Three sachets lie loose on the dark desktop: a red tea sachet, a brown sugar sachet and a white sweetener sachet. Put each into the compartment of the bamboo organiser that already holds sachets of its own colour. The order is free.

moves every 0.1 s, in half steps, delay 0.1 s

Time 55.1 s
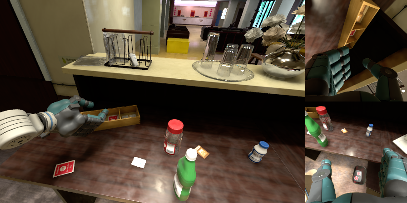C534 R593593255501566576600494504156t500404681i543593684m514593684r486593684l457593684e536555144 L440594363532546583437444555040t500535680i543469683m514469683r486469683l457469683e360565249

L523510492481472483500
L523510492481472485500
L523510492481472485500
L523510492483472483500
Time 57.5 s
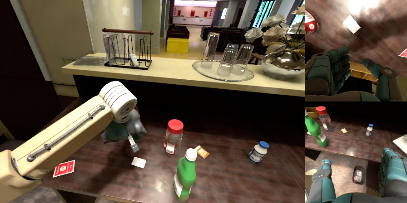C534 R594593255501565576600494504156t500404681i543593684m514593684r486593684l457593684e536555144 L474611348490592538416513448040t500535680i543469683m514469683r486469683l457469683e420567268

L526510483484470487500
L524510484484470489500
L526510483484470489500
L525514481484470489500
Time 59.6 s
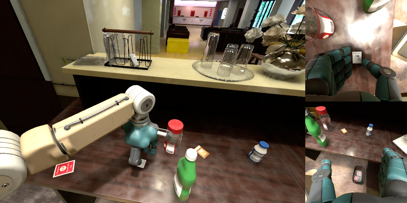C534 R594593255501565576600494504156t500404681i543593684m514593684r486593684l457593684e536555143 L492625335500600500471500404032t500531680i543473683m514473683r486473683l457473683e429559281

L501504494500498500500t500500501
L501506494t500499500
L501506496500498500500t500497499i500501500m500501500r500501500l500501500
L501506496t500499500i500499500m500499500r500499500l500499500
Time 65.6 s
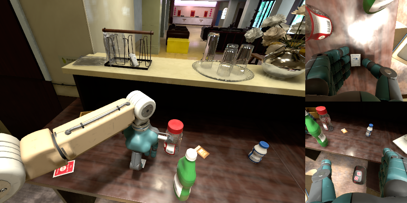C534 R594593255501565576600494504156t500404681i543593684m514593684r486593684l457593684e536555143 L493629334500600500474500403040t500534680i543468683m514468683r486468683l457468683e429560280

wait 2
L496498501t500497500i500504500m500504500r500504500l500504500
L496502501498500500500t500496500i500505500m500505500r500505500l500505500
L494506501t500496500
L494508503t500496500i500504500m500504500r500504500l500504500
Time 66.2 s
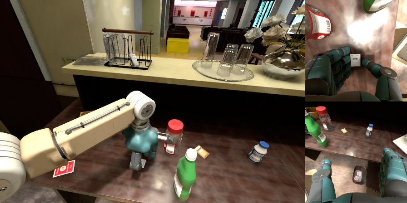C534 R594593255501565576600494504156t500404681i543593684m514593684r486593684l457593684e536555143 L492629334500600500474500403035t500533680i543472683m514472683r486472683l457472683e429560280

L494510503500498500500t500496500i500503500m500503500r500503500l500503500
L496508501t500498500i500501500m500501500r500501500l500501500
L498506498i500501500m500501500r500501500l500501500
L498508498
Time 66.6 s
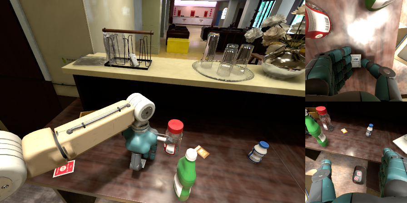C534 R594593255501565576600494504156t500404681i543593684m514593684r486593684l457593684e536555143 L492632334500600499475499403029t500530680i543475683m514475683r486475683l457475683e429559281

L498510500t500497500i500501500m500501500r500501500l500501500
L498508500t500501500i500499500m500499500r500499500l500499500
L498508498t500498500i500501500m500501500r500501500l500501500
L498508498t500499500i500500501m500500501r500500501l500500501
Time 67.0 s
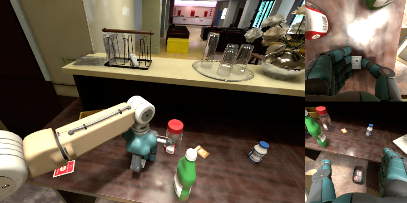C534 R594593255501565576600494504156t500404681i543593684m514593684r486593684l457593684e536555143 L492634334500600499475499403028t500529680i543475683m514475683r486475683l457475683e430559281

L498496498i500501500m500501500r500501500l500501500
Lt500496499
Lt500496499i500502499m500502499r500502499l500502499
hold
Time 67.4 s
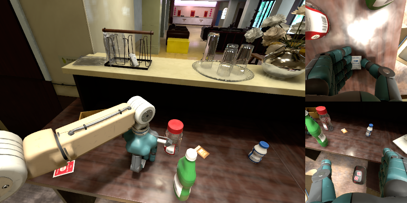C534 R594593255501565576600494504156t500404681i543593684m514593684r486593684l457593684e536555144 L492634334500600500475499403026t500527680i543476683m514476683r486476683l457476683e430559281

hold
L496496499
Lt500501502i500500501m500500501r500500501l500500501
L496500501t500498502i500503501m500503501r500503501l500503501
L498504500t500497501i500504500m500504500r500504500l500504500
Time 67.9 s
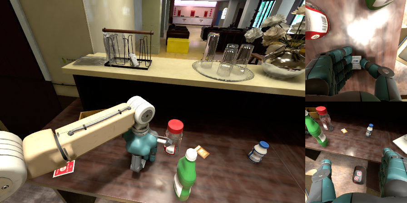C534 R594593255501565576600494504156t500404681i543593684m514593684r486593684l457593684e536555143 L492634334500600500475499403023t500525679i543477683m514477683r486477683l457477683e429559280

Lt500496500i500505500m500505500r500505500l500505500
Lt500495500i500505500m500505500r500505500l500505500
Lt500495500i500505500m500505500r500505500l500505500
Lt500495500i500505500m500505500r500505500l500505500
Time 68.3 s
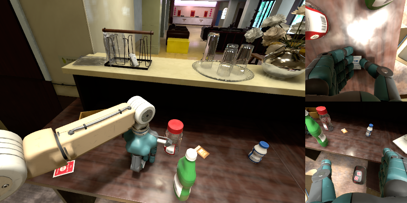C534 R593593254501565576600494504156t500404681i543593684m514593684r486593684l457593684e536555144 L492634334499600499475499403017t500524680i543482683m514482683r486482683l457482683e430559281

L496504501t500495500
L496502501t500495500
Lt500499500
Lt500497499i500501500m500501500r500501500l500501500
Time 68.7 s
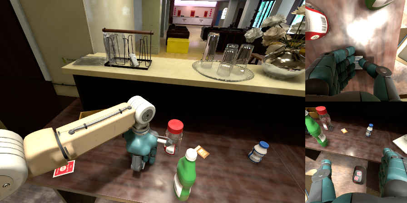C534 R594593255501565576600494504156t500404681i543593684m514593684r486593684l457593684e536555144 L492634334500600499475499403009t500521681i543486683m514486683r486486683l457486683e430559281

L496500501t500495498i500502499m500502499r500502499l500502499
hold
L496498501
hold
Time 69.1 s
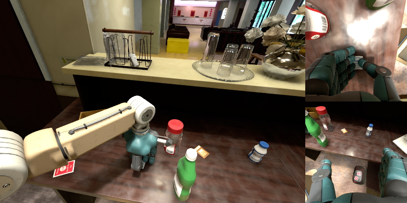C534 R594593255501565576600494504156t500404681i543593684m514593684r486593684l457593684e536555144 L492634334500600499475499403007t500520680i543487683m514487683r486487683l457487683e430559281

L496496499
hold
L498496498
hold
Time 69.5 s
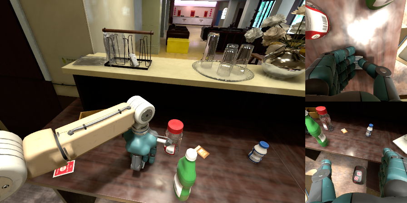C534 R594593255501565576600494504156t500404681i543593684m514593684r486593684l457593684e536555144 L492634334500600499475499403007t500519680i543487683m514487683r486487683l457487683e429559281

hold
L498492500
L498486500
L496476499
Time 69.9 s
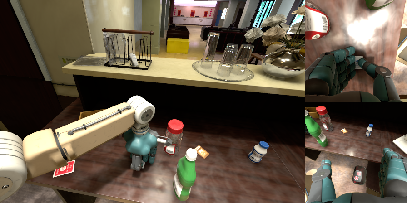C534 R594593255501565576600494504156t500404681i543593684m514593684r486593684l457593684e536555143 L492634334500600499475499403006t500519680i543487683m514487683r486487683l457487683e430559281

L494462499502500498500
L491442506507498493500
L486428515512496486500l500501500
L486432525517494479500
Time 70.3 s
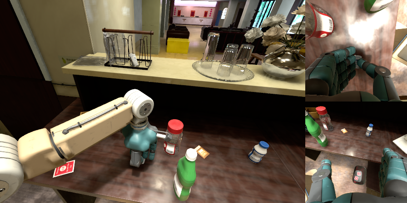C534 R594593255501565576600494504156t500404681i543593684m514593684r486593684l457593684e536555143 L491626335502600502476502403003t500517679i543488683m514488683r486488683l457488683e427561279

L485444533520494474500
L484458539524492474500
L483468545524492474500
L484476549524490472500
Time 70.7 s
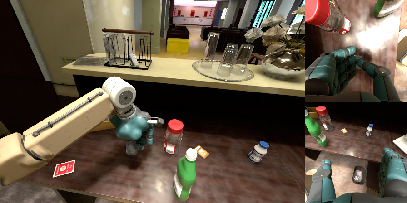C534 R593593255501565576600494504156t500404681i543593684m514593684r486593684l457593684e536555143 L489614342519597517482521404003t500517679i543488683m514488683r486488683l457488683e416565276

L483480556524490472500
L480484560524488474500
L479486567522488476500
L479492565519488479500
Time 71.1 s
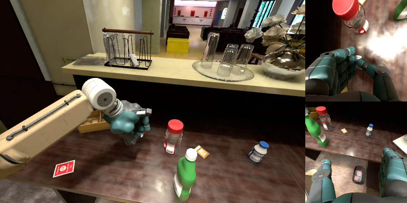C534 R593593255501565576600494504156t500404681i543593684m514593684r486593684l457593684e536555144 L486609354535587535495539408003t500516679i543488683m514488683r486488683l457488683e404568275

L481494556513490484500
L486498539508492488500
L492496526505494493500
L494498511
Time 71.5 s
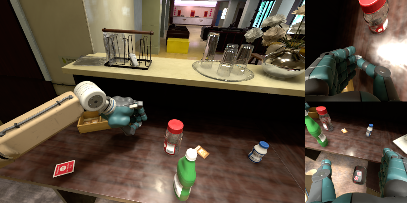C534 R593593255501565576600494504156t500404681i543593684m514593684r486593684l457593684e536555144 L483608366542578546507548412003t500516679i543488683m514488683r486488683l457488683e397567278

hold
L498498498502500500500
hold
hold
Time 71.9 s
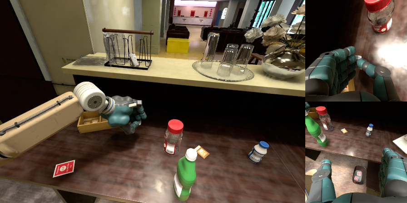C534 R593593255501565576600494504156t500404681i543593684m514593684r486593684l457593684e536555144 L483608367542577548509549413003t500516679i543488683m514488683r486488683l457488683e396567278

L494498515503498495500
L492500534507496493500
L486504559510492490500
L483506578512490486500
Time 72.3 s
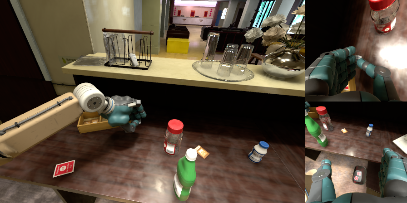C534 R594593255501565576600494504156t500404681i543593684m514593684r486593684l457593684e536555144 L482609371544575550511551415003t500516679i543488683m514488683r486488683l457488683e395566279

L480510585508488488500
L480510583505488491500
L482510574499488496500
L479516565494488499500
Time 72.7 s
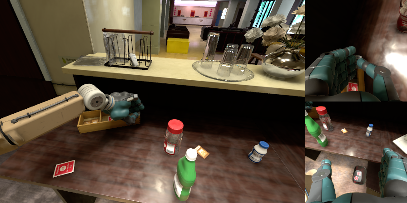C534 R593593255501565576600494504156t500404681i543593684m514593684r486593684l457593684e536555144 L479611388545568558522554419003t500516679i543488683m514488683r486488683l457488683e395562288

L479520554488486500500
L476526547484486501500
L479524534484488501500
L482520523486490502500
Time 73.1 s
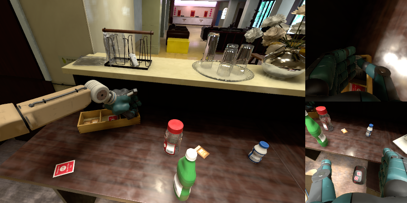C534 R593593255501566576600494504156t500404681i543593684m514593684r486593684l457593684e536555143 L475617401540573556530547417003t500516679i543488683m514488683r486488683l457488683e399556298

L488512512490492502500
L489506506494494501500
L492502501496498501500
L496498499
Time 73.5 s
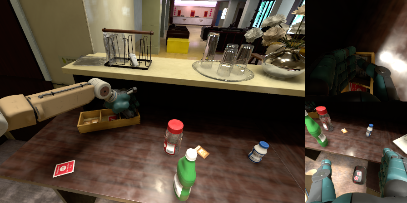C534 R593593255501566576600494504156t500404681i543593684m514593684r486593684l457593684e536555143 L472621405537577552535541415003t500516679i543488683m514488683r486488683l457488683e403552302

Lt500502500i500498500m500498500r500498500l500498500
Lt500506501i500493501m500493501r500493501l500493501
Lt500509501i500490501m500490501r500490501l500491501
Lt500509502l500491501
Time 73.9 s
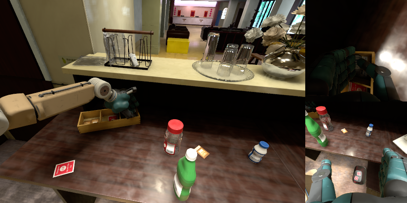C534 R593593255501566576600494504156t500404681i543593684m514593684r486593684l457593684e536555143 L471621405536578551534540415006t500518679i543486683m514486683r486486683l457486683e403552303

Lt500506501l500495500
hold
hold
hold
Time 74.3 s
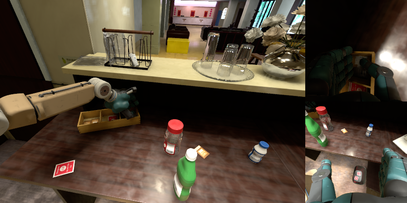C534 R593593255501566576600494504156t500404681i543593684m514593684r486593684l457593684e536555143 L471621405536578551534540415021t500525680i543478684m514478684r486478684l457478684e403552303

hold
hold
L498486490506502501500
L494476479512502500500
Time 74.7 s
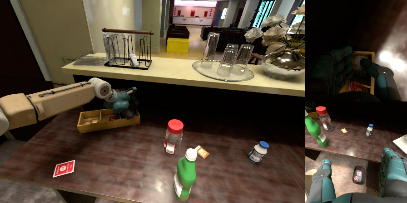C534 R593593255501565576600494504156t500404681i543593684m514593684r486593684l457593684e536555143 L472621405536578551534540415022t500526681i543478684m514478684r486478684l457478684e403552303

L485470462514504498500
L477470449516504497500
L467478439512502498500
L460486430508502497500
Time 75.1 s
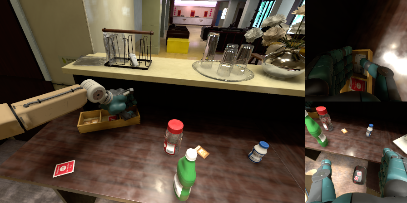C534 R593592255501565576600494504156t500404681i543593684m514593684r486593684l457593684e536555143 L469615398538572558532548418022t500526681i543478684m514478684r486478684l457478684e394558294

L451492425
L444496420500500498500
L442498421494498499500
L440502421492498501500
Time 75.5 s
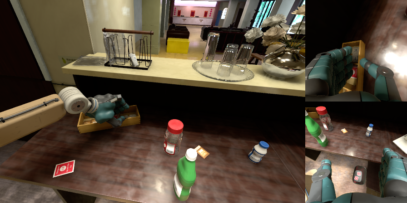C534 R593593255501565576600494504156t500404681i543593684m514593684r486593684l457593684e536555144 L459613383539570560533550420022t500526681i543478684m514478684r486478684l457478684e379564281

L440504421489498504500
L435506418483496507500
L435508418479496508500
L435512418475496510500t500502500i500497500m500497500r500497500l500497500
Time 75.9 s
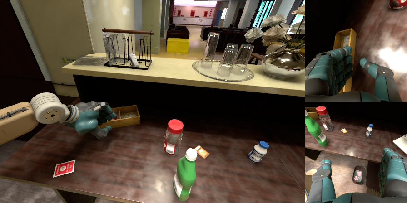C534 R593593255501565576600494504156t500404681i543593684m514593684r486593684l457593684e536555144 L447614365536575555533544417022t500526681i543478684m514478684r486478684l457478684e365564270

L438514419470496515500t500508500i500492500m500492500r500492500l500492500
L442516423467498520500t500513500i500487500m500487500r500487500l500487500
L448520432467498520500t500515500i500486500m500486500r500486500l500486500
L451522439467496520500
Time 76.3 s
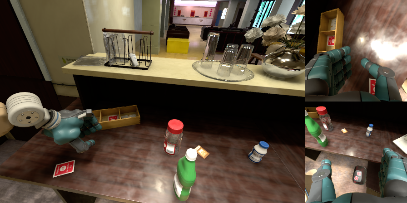C534 R593592255501565576600494504156t500404681i543593684m514593684r486593684l457593684e536555144 L433618348526588540532531410034t500531681i543471684m514471684r486471684l457471684e356561265

L454524443467496522500
L458524446467498522500
L466524453469498520500
L469524461472496517500
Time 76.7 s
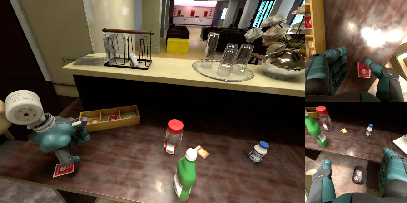C534 R593592255501565576600494504156t500404681i543593684m514593684r486593684l457593684e536555144 L424623335512598519531514406054t500541681i543461684m514461684r486461684l457461684e356560267

L477520470478498514500
L482514477484498511500
L487506486489500506500
L493500493494500503500
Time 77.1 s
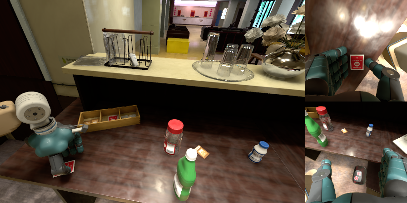C534 R593593255501566576600494504156t500404681i543593684m514593684r486593684l457593684e536555144 L418628329501600503532502405055t500542681i543461684m514461684r486461684l457461684e359561269

hold
L500498498
hold
hold
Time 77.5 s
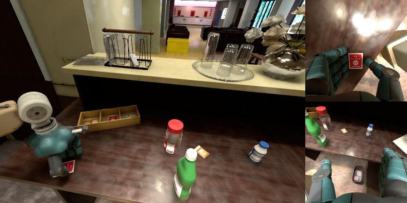C534 R593592255501565576600494504156t500404681i543593684m514593684r486593684l457593684e536555144 L418629328500600500532500405055t500542681i543461684m514461684r486461684l457461684e359561269

L498498498t500497500i500503500m500503500r500503500l500503500
L498502498t500494500i500505500m500505500r500505500l500505500
L496508499i500505500m500505500r500505500l500505500
L496510501498500500500t500498500i500501500m500501500r500501500l500501500
L498508500t500496499i500502500m500502500r500502500l500502500
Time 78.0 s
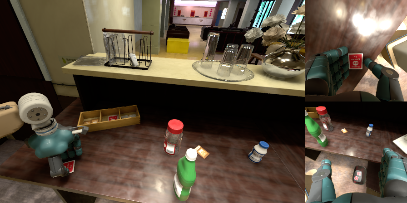C534 R593593255501566576600494504156t500404681i543593684m514593684r486593684l457593684e536555144 L417630328500600500532500405048t500539681i543465684m514465684r486465684l457465684e360562269

L500508500t500499500i500501500m500501500r500501500l500501500
L498508498t500496499i500502500m500502500r500502500l500502500
L498508498t500499500
L498508498t500498500
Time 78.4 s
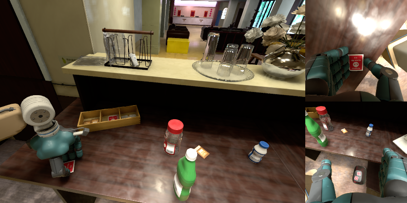C534 R593593255501566576600494504156t500404681i543593684m514593684r486593684l457593684e536555144 L417632328500600499532500405045t500537680i543466684m514466684r486466684l457466684e360562269

L500510498t500499500i500501500m500501500r500501500l500501500
L500510498
L500508498
L498498498
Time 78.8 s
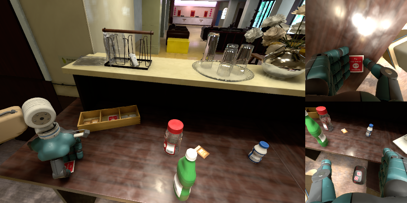C534 R593592255501565576600494504156t500404681i543593684m514593684r486593684l457593684e536555144 L417634328500600500532500405042t500535680i543467684m514467684r486467684l457467684e361562268

hold
L498498500
hold
hold
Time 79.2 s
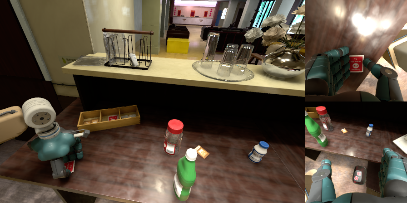C534 R593593255501565576600494504156t500404681i543593684m514593684r486593684l457593684e536555144 L417634328500600500532500405042t500535680i543468684m514468684r486468684l457468684e361562268

hold
L498500498t500495500i500506500m500506500r500506500l500506500
L498502498t500489500i500511500m500511500r500511500l500511500
Lt500488500i500512500m500512500r500512500l500512500
Lt500499500i500501500m500501500r500501500l500501500
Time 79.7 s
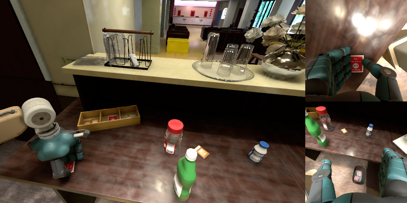C534 R593592255501565576600494504156t500404681i543593684m514593684r486593684l457593684e536555144 L417634328500600500532500405030t500531680i543475684m514475684r486475684l457475684e361562268

L498502500t500496499i500501499m500501499r500501499l500501499
Lt500495498i500501499m500501499r500501499l500501499
Lt500495499
hold
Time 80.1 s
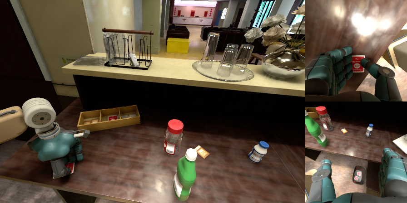C534 R593593255501565576600494504156t500404681i543593684m514593684r486593684l457593684e536555144 L417634328500600499532499405024t500527680i543477683m514477683r486477683l457477683e361563268

hold
L498498500
L498492500
L498478498
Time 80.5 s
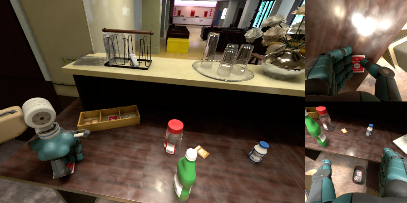C534 R593593255501565576600494504156t500404681i543593684m514593684r486593684l457593684e536555144 L417634328500600499532499405024t500527680i543477683m514477683r486477683l457477683e361562268

L498462498502500500500
L503444504507500495500
L506430513514502489500i500501500m500501500r500501500l500501500
L512432524522504484500
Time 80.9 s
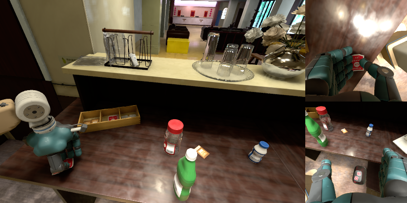C534 R593593255501565576600494504156t500404681i543593684m514593684r486593684l457593684e536555144 L418625329502600503532503405020t500524679i543478683m514478683r486478683l457478683e358560270

L516444536527504479500i500501500m500501500r500501500l500501500
L522456543529502477500t500499500
L523464549529504477500i500501500m500501500r500501500l500501500
L524472555529504477500
